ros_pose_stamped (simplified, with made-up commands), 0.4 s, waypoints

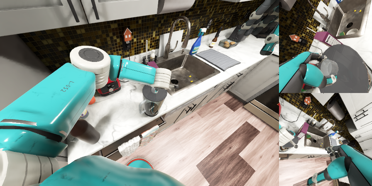R 299 -107 501, 0 0 -100, 100 0 0, 63, tips 10 -8 81, 14 69 82, 3 70 83, -8 70 80, -19 69 68. L 410 38 210, 1 1 -100, -94 -33 -1, 28, tips 11 -11 82, 16 -49 82, 4 -49 81, -6 -28 37, -15 -28 34. Camera 92 21 561, 60 18 -78, 29 -96 0
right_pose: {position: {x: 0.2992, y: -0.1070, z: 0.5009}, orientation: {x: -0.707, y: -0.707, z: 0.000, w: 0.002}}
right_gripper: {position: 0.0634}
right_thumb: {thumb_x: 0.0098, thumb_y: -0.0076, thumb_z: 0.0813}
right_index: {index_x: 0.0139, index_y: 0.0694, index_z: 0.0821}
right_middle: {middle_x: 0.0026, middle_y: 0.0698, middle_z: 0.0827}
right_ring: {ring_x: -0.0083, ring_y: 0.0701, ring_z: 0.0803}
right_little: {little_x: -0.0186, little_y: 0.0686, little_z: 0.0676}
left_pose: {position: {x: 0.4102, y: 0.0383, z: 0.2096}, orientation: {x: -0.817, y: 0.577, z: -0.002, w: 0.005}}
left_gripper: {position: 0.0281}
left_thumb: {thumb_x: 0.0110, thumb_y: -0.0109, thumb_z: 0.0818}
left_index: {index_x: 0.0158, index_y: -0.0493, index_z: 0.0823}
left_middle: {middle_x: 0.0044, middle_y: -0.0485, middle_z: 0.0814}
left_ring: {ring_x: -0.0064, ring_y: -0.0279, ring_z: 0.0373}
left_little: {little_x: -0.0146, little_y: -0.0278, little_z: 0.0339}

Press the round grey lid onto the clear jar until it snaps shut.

right_pose: {position: {x: 0.3007, y: -0.1064, z: 0.5008}, orientation: {x: -0.707, y: -0.707, z: 0.001, w: 0.000}}
left_pose: {position: {x: 0.4106, y: 0.0381, z: 0.2130}, orientation: {x: -0.820, y: 0.572, z: -0.001, w: 0.003}}
left_gripper: {position: 0.0132}
left_thumb: {thumb_x: 0.0123, thumb_y: -0.0262, thumb_z: 0.0789}
left_index: {index_x: 0.0150, index_y: -0.0430, index_z: 0.0814}
left_middle: {middle_x: 0.0044, middle_y: -0.0413, middle_z: 0.0804}
left_ring: {ring_x: -0.0065, ring_y: -0.0271, ring_z: 0.0381}
left_little: {little_x: -0.0142, little_y: -0.0270, little_z: 0.0339}
